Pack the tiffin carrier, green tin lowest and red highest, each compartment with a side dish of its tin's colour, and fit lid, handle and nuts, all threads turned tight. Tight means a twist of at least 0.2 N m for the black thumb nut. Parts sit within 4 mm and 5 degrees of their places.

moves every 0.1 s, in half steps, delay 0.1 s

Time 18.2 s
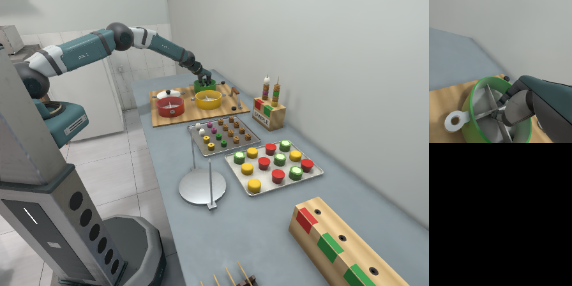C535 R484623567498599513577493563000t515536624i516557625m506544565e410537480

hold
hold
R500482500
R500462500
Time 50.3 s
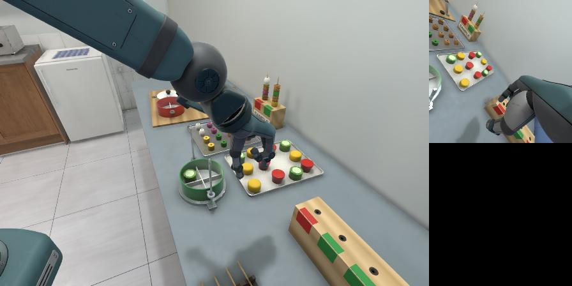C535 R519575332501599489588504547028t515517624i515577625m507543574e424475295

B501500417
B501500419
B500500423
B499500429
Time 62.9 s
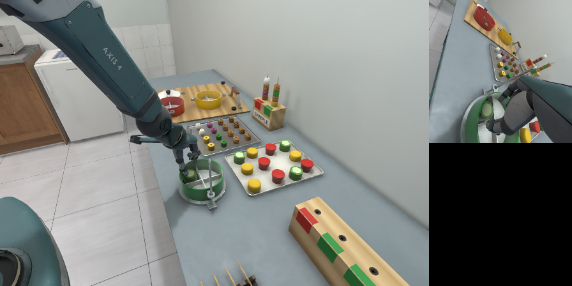C535 R479611379511599490540505592028t515517624i515577625m506543574e438483317

R501520498
R501524498
R500524500
R500522500
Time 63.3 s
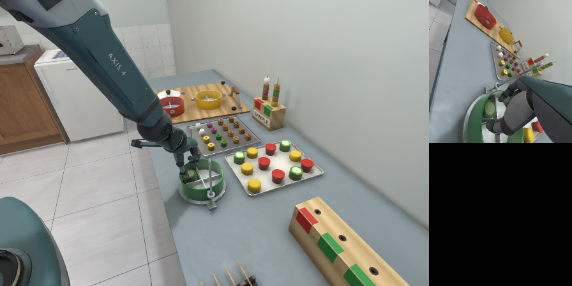C535 R479615379511599490540505592028t515517624i515577625m506543574e440485320

R500520500
R500514500
hold
R500502500
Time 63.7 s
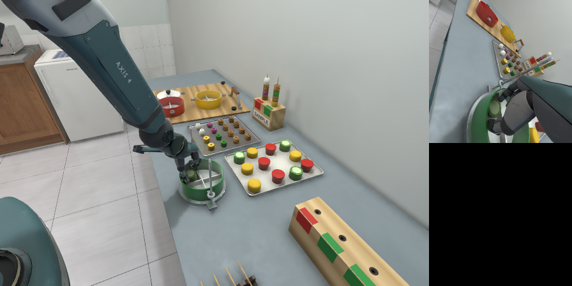C535 R479619379511599490540505592028t515517624i515577625m506543574e442487322

Rt500505500i500495500
R500500500
Ri500495500
Rt500504500i500495500
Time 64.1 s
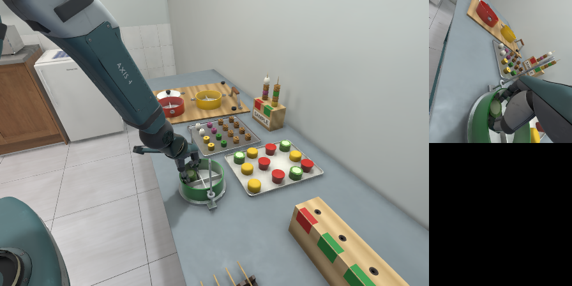C535 R479619379511599490540505592023t515520624i515573625m506543574e442487323

Rt501500500i500499500
Rt500502500i500498500m500500498
Rm500500497
Rt500504499i500496499
Rm500500497
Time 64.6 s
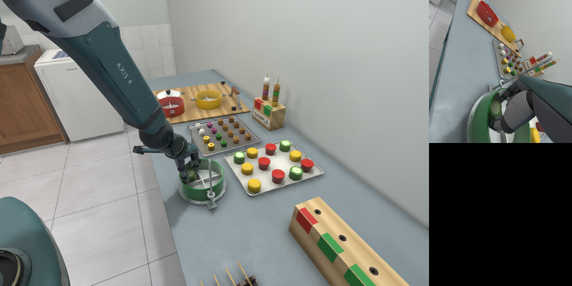C535 R479619379511599490540505592022t515521624i515572626m506543573e442487323

hold
hold
R500498500t500503500
R500496500
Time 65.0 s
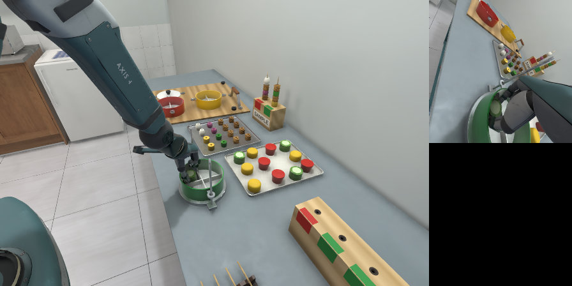C535 R479619379511599490540505592020t515522624i515571625m506543570e442487323

R503494499
R504496500
R504500500
R503504499
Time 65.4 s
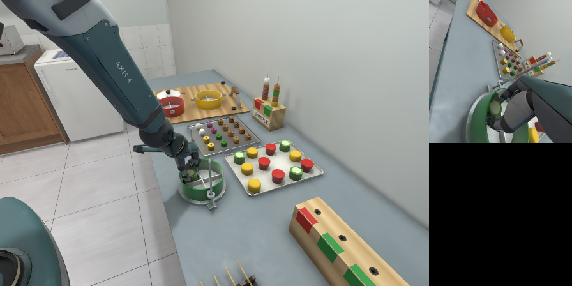C535 R479618379511599490540505592020t515522624i515571625m506543570e442486322

hold
Rt500502500
Rt500501500i500499500
Rt500499500i500501500
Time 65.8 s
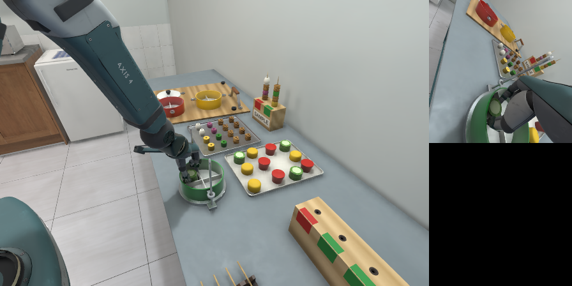C535 R479619379511599490540505592020t515522624i515571625m506543570e442487322

Rt500497500i500504500
Rt500496500
hold
Rm500500502
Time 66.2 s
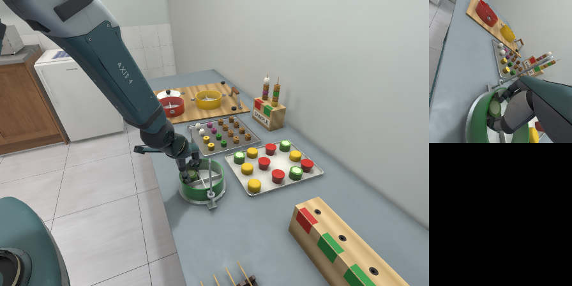C535 R479619379511599490540505592025t515519624i515575625m506543570e442487322

Ri500501500m500500503
Rt500499500m500500504
hold
hold
hold
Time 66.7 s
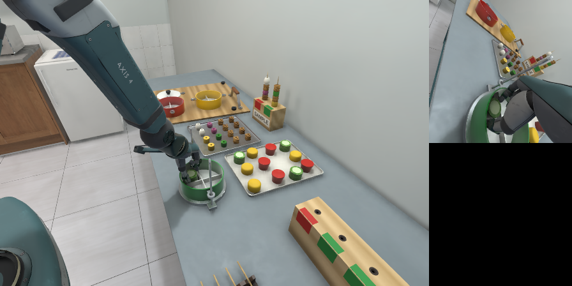C535 R479619379511599490540505592027t515518624i515576625m506543574e442487322

R500484500
R502464501
R504436501500500500500
R511416506501500498500t500498500i500502500
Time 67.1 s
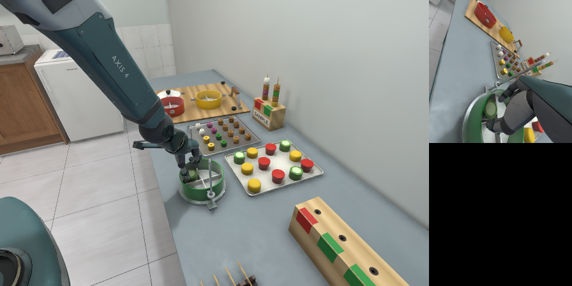C535 R480614379511599490540505592027t515517624i515576625m506543574e440485320

R530420522500498496500
R552440537498496493500
R573468551499494491500
R584488560500492487500
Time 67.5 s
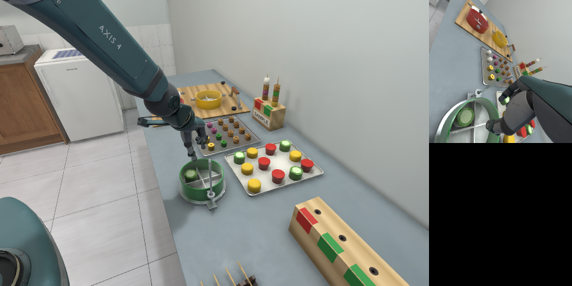C535 R487599384515598490538504592029t515516624i515578625m506543574e436480313

R587500563499490485500
R588502561499490485500
R586504560499490487500
R579510556499492487500
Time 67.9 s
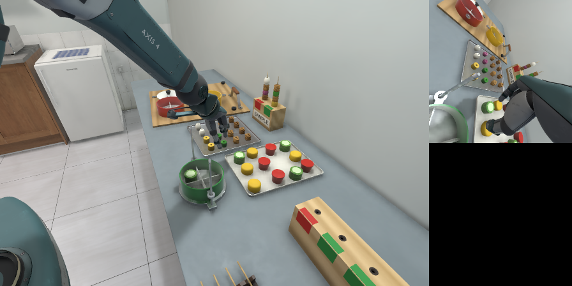C535 R506598397525596490532501595030t515516624i515578625m506543574e444487321

R563534543500494489500
R543558529501496492500
R520572514
R507570505
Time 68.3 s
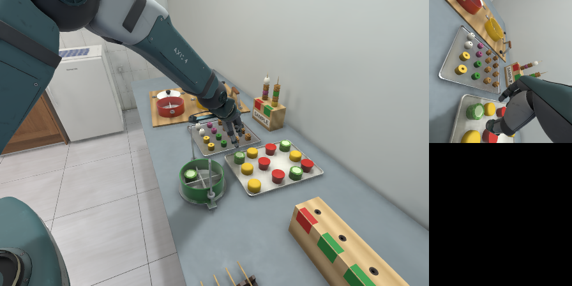C535 R518607405531595490528500596030t515516624i515578625m506543574e453497329

R500552500
R498532499
R498514499
hold
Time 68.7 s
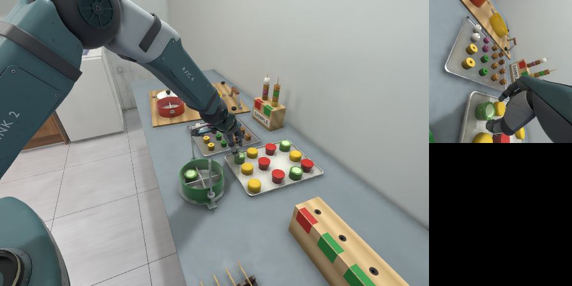C535 R518616405531594491528500596030t515516624i515578625m506543574e457503333

R500500500
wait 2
R500506500
R498514499
R500520500
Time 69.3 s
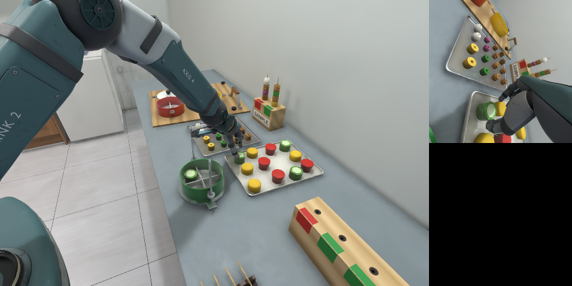C535 R518617406532594491528500596030t515516624i515578625m506543574e457504334

R500524500
R500522500
R500516500
hold
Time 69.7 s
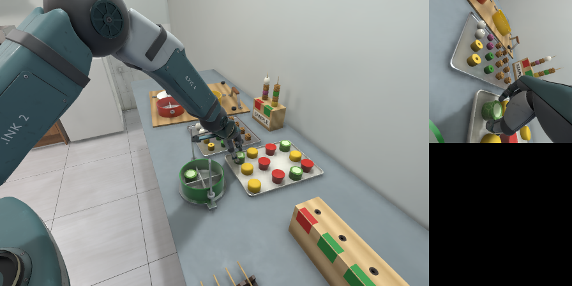C535 R518622406531594491528500596030t515516624i515578625m506543574e458506335

hold
Rt500506500i500496500
hold
Ri500496500
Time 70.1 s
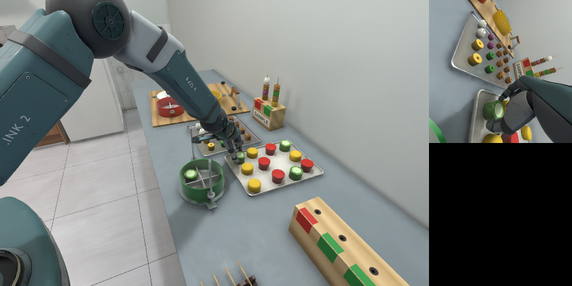C535 R518622406532594491528500596028t515517624i515577625m506543574e458507335

Rt500504500i500496500
Rt500499500i500501500
Rt500502500i500498500m500500499
Rm500500498
Rt500503500i500497500m500500497
Rt500504500i500497500
Rt500504499m500500498
Ri500496499
R500498500m500500499
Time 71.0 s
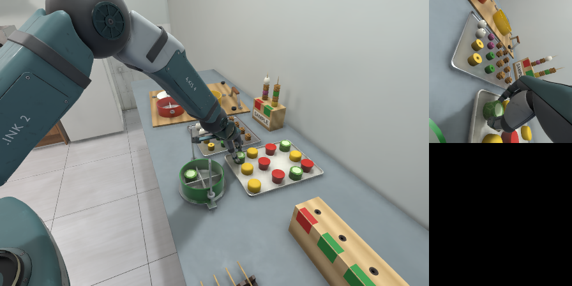C535 R518622406532594491528500596021t515522625i515574625m506543571e458507335

R499486497
R497468497
R492442488
R485422477
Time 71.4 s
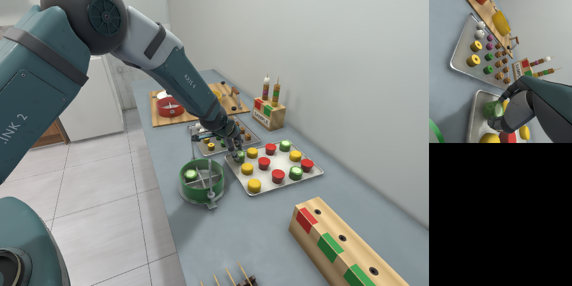C535 R518619405532594491528500596021t515522624i515573625m506543570e457505334

R471422457
R459436438
R450460423500502500500
R446480418
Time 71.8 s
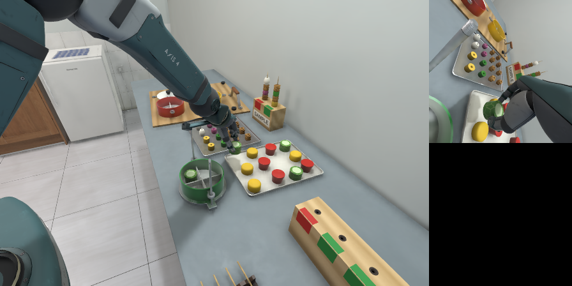C535 R512605397532594491528499596020t515522624i515573625m506543570e450492325

R444492415497502501500
R446498418497502501500
R453504427
R462510441499502502500
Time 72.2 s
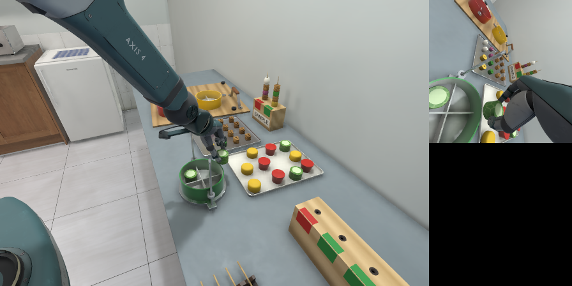C535 R500602380532594491530500596020t515522624i515572625m506543570e442483314

R479514464499502502500
R491516484
R498512495
hold
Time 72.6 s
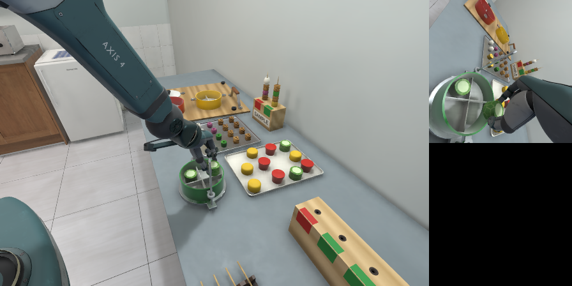C535 R495604372532594490531500595020t515523624i515572625m506543570e440481311

hold
hold
R500512500
R500526500
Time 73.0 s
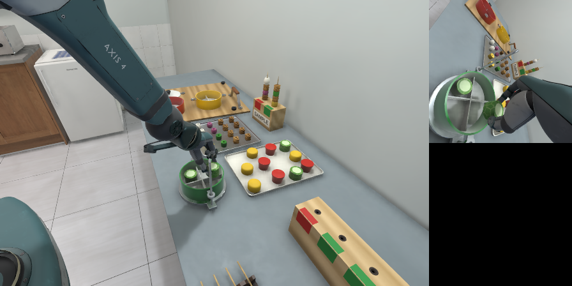C535 R495605372531594490531500595020t515523624i515572625m506543570e440481311

R501538503
R502542501
R500540500
R500536500
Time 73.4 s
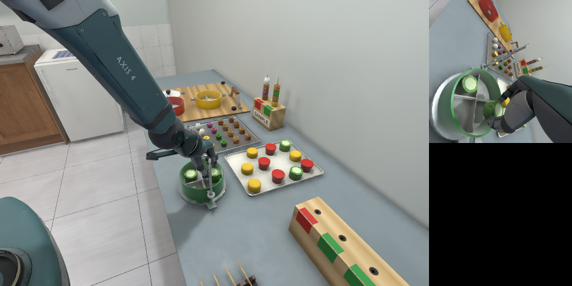C535 R495612372531594490531500595020t515523624i515572625m506543570e444484316

R500528500
R500520500
Rt500501500i500499500
Rt500499500i500501500
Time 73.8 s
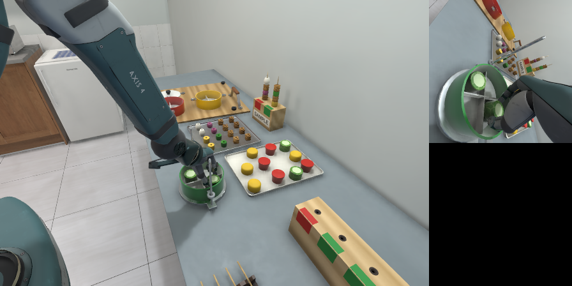C535 R495618372531594490531500595020t515523624i515572625m506543570e447488320

Rt500497500i500503500
hold
hold
Rt500498500m500500502
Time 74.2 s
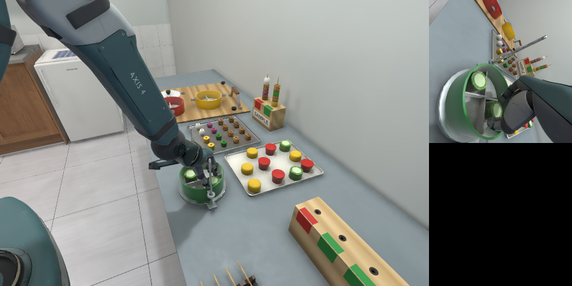C535 R495618372531594490531500595023t515521624i515574625m506543570e447488320

Rt500498500m500500503
Rm500500503
Ri500501500m500500503
hold
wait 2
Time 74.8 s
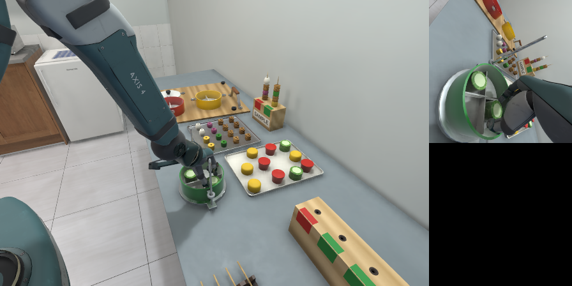C535 R495618372531594490531500595026t515518624i515576625m506543574e447488320

R500484500
R500462500
R500432500
R500408500
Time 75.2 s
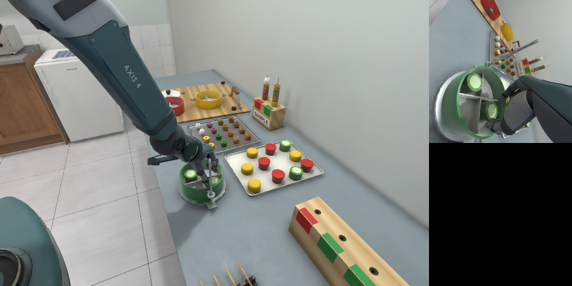C535 R495613372531594490531500595026t515518624i515576625m506543574e445486318

R500392500
R501388498
R504388495500502500500
R508394490501506503500t500497500i500502500
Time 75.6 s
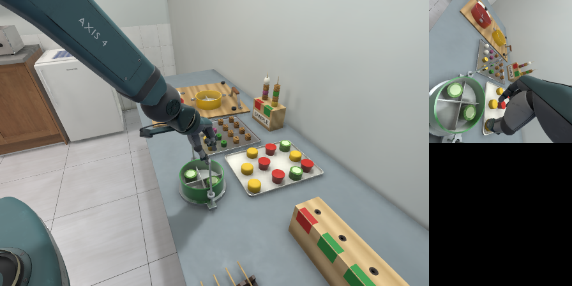C535 R494594372531594490531500595026t515518624i515576625m506543574e434477305

R522416476504516506500
R536440462507526509500
R546470451509532510500
R550488446509534510500
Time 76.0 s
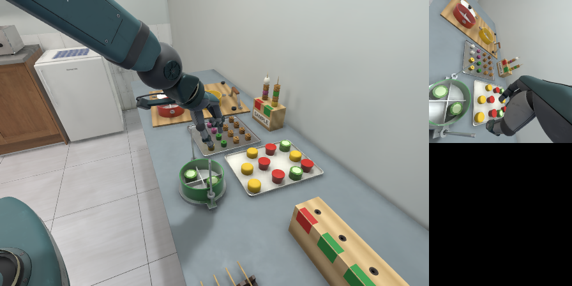C535 R499575366526596490543498590030t515516624i515578625m506543574e425473294

R549500444509536510500
R550500442511536511500
R549500439511536511500
R547500439509536510500
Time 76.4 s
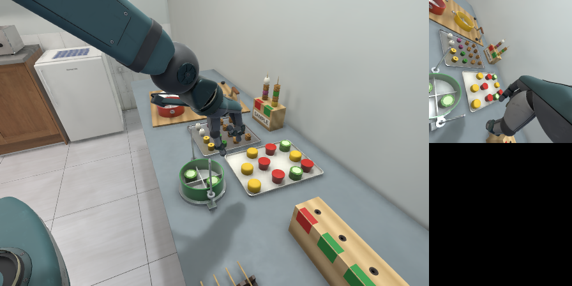C535 R508575355516598492565496576030t514515624i515578625m506543574e426473292

R545500438510536508500
R543500437512536509500
R540500434512536509500
R538500433511536506500
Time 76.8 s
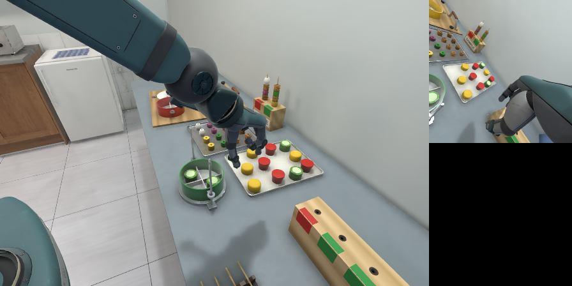C535 R517575343507600497583496556030t515515624i515578625m506543574e427473290

R536500432511536506500
R536500432512536507500
R537500431512536507500
R535500430511536504500
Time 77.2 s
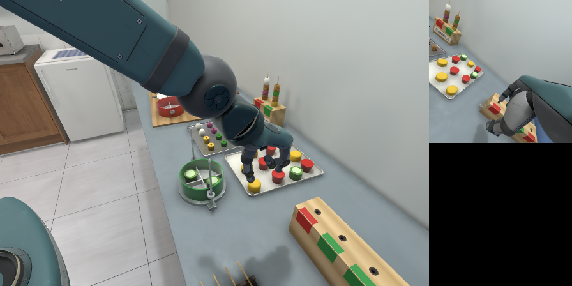C535 R524575330502600505595496532030t515515624i515578625m506543574e429473288

R535500430511536504500
R533500429513536505500
R534500427513536505500
R533500429511534504500
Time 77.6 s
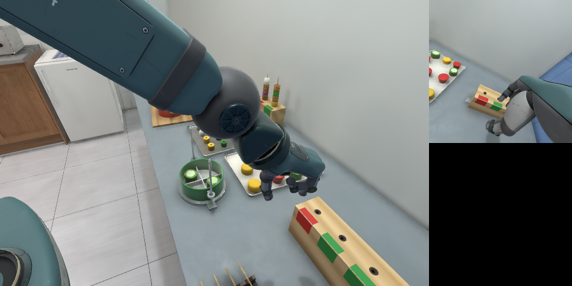C535 R530575317501599514600498506030t515515624i515578625m506543574e431473287

R531500435512532502500
R526500442510528502500
R519500456506520502500
R511500472504512501500
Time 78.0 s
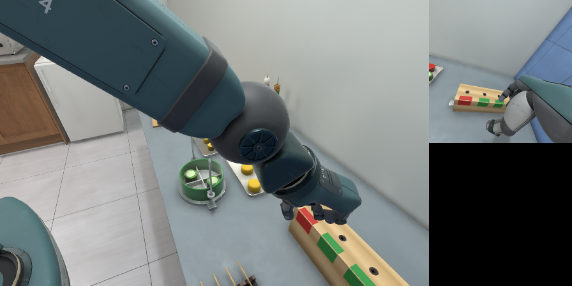C535 R536575305502598522599501484030t515515624i515578625m506543574e434474285

R506500485
hold
hold
hold
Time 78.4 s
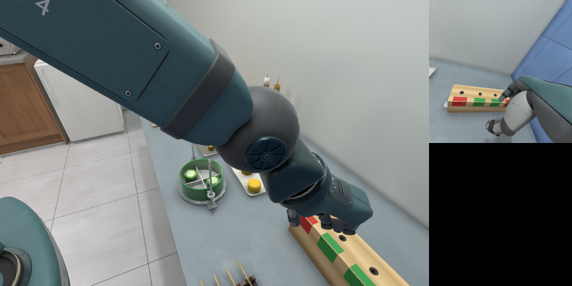C535 R537575302503597523598502481030t515515624i515578625m506543574e434474285

hold
B500500504
B500500512
B500500522
R499500502 B500500532
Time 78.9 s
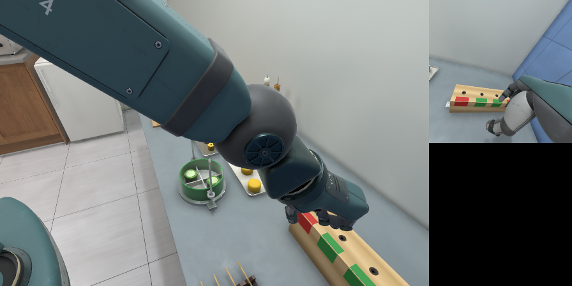C535 R537575305502597523598502483030t515515624i515578625m506543574e434474285

B500500540
R499500502 B500500548
B500500555
B500500561
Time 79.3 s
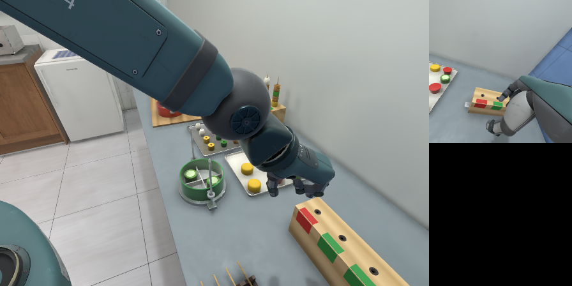C535 R532575321499597523600502495030t515515624i515578625m506543574e433474288

B500500567
B500500573
R499500502 B500500578
B500500581
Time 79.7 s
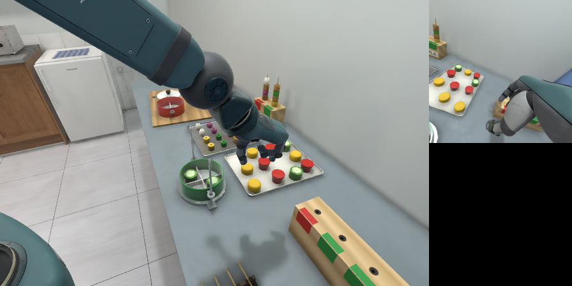C535 R519575346495597523599502515030t515515624i515578625m506543574e429474294

B500500584
B500500585
B500500586
B500500586
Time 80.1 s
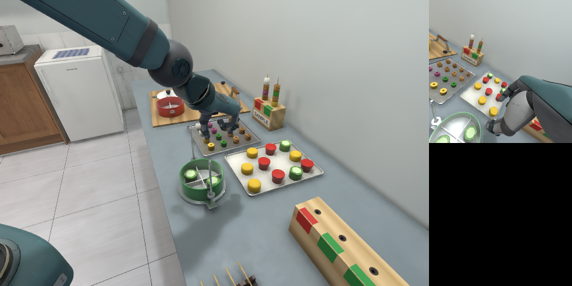C535 R498575372490597521592502538030t515515624i515578625m506543574e423474299

B500500584
B500500582
B500500578
B500500574
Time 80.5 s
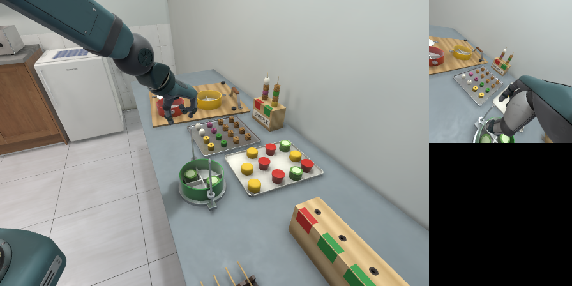C535 R471575392485597518580502559030t515515624i515578625m506543574e416474303

B500500568
B500500562
B500500555
R500498500 B500500547
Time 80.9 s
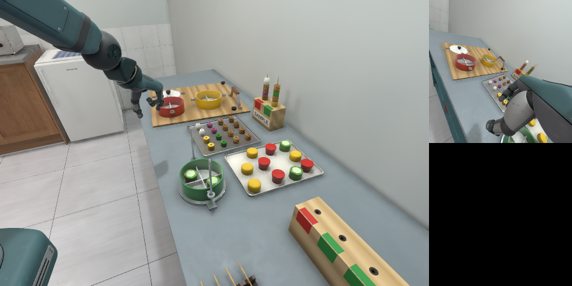C535 R446575402482597514567502574030t515515624i515578625m506543574e409474305

B500500540
B500500532
R500500500 B500500523
B500500513
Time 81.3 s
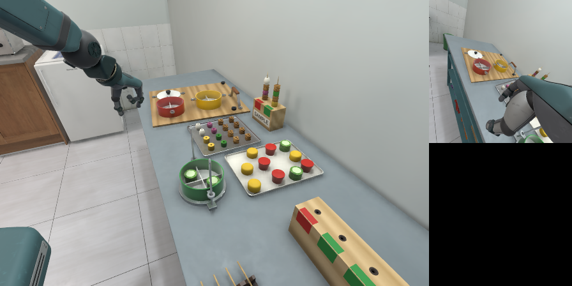C535 R432574406480597512559502581030t515515624i515578625m506543574e405474305

R503500499 B501500505
B506500500
B514500499
R499502504 B523500499
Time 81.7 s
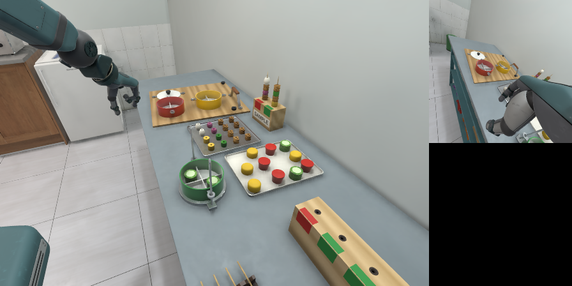C535 R430574408480597512558502582030t515515624i515578625m506543574e404474306

B532500500
B541500500
B548500500
B555500500
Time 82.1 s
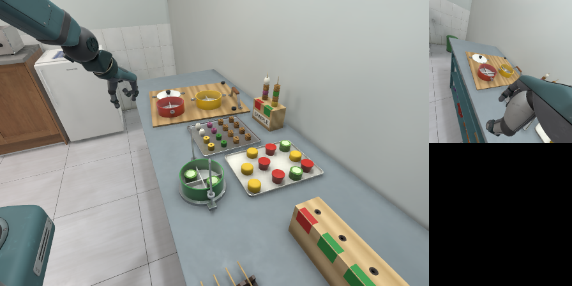C535 R425574421480597512558502582030t515515624i515578625m506543574e400474318

B560500500
B565500500
B569500500
B572500500
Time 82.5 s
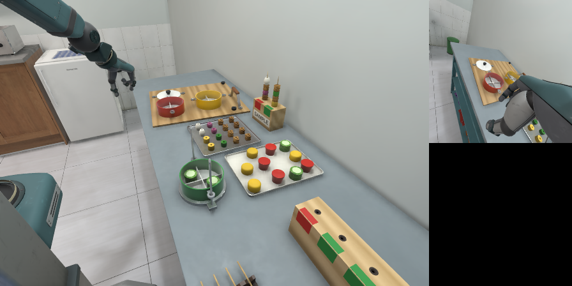C535 R416574445480597512558502582030t515515624i515578625m506543574e391474341

B574500500
B573500499
B572500499
B570500500
